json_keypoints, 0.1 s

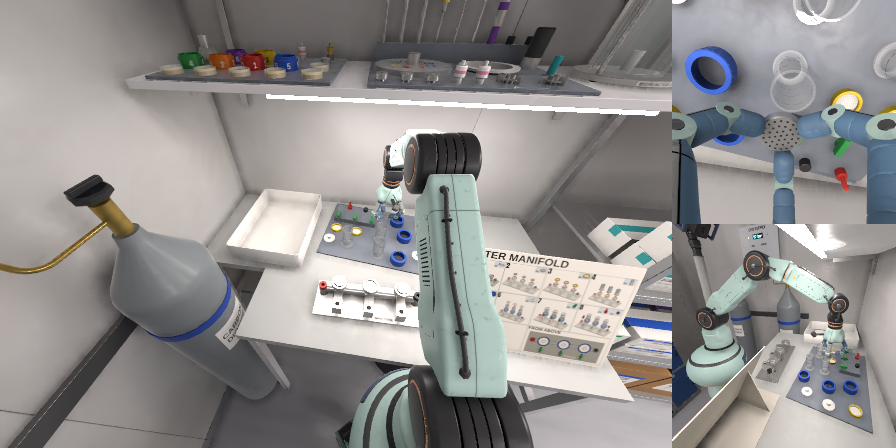R 530 -320 133, 1 -1 -100, 81 58 1, 30, tips 0 -25 132, 18 10 132, -20 12 132. Base. Camera 40 170 724, 63 -35 -69, -48 -87 0
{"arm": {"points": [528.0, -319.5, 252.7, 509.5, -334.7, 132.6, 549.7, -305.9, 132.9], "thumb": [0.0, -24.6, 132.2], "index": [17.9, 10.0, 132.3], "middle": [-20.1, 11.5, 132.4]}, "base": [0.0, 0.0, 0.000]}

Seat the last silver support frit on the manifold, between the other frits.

{"arm": {"points": [483.3, -274.1, 260.7, 469.5, -283.8, 140.7, 498.5, -265.2, 140.8], "thumb": [0.0, -18.7, 129.2], "index": [9.9, 6.0, 128.3], "middle": [-12.2, 7.4, 128.4]}, "base": [-0.1, 0.3, 0.000]}
